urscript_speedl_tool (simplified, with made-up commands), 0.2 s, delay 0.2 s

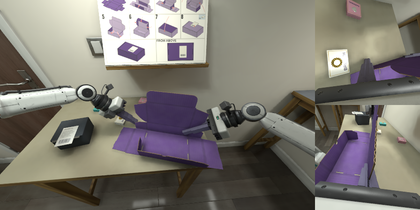R 134 418 301, -78 62 14, 18 0 98, 2. L -120 429 371, 59 80 13, 81 -57 -15, 0. Base. Camera 458, 0 65 76, 100 0 0

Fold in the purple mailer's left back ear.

right: speedl(in_tool([0.000, 0.000, 0.000, 0.00, 0.00, 0.00]), a=5)
right: rq_move(254)
left: speedl(in_tool([-0.128, 0.050, 0.004, 0.02, 0.15, -0.01]), a=5)
left: rq_move(255)
set_base([0.000, 0.000, 0.00])
